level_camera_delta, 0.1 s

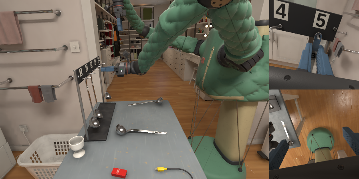R -96 -40 1061, 0 100 0, 1 0 100, 110. L -182 173 799, -100 0 -1, -1 0 100, 11. Camera 405, -1 35 94, 100 4 0

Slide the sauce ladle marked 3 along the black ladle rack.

R500500500500500500500 L522496500500500500489
